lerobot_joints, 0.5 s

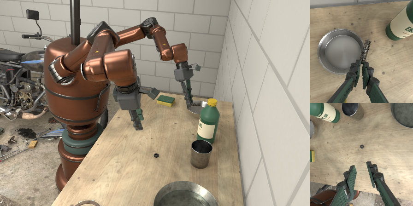R joints 133 40 116 68 59 107 99, 589 -543 235, 8 36 -93, 19 -92 -34, 31. L joints 120 31 -96 79 105 -60 46, 740 -100 98, 31 -21 -93, -45 -89 5, 8. Torso joints 286. Camera 782 -1191 713, -18 84 -51, 97 23 3
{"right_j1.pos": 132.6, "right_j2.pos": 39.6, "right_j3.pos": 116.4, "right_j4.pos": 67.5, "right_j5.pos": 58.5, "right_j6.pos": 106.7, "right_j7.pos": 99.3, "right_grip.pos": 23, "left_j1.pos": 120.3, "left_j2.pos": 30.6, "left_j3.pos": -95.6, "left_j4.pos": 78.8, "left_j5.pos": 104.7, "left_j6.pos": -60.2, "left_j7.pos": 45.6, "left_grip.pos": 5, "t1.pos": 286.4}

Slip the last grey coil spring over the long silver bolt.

{"right_j1.pos": 132.7, "right_j2.pos": 39.6, "right_j3.pos": 116.3, "right_j4.pos": 67.6, "right_j5.pos": 58.5, "right_j6.pos": 106.7, "right_j7.pos": 99.2, "right_grip.pos": 23, "left_j1.pos": 118.7, "left_j2.pos": 29.6, "left_j3.pos": -95.6, "left_j4.pos": 69.4, "left_j5.pos": 109.1, "left_j6.pos": -69.5, "left_j7.pos": 37.4, "left_grip.pos": 0, "t1.pos": 286.4}
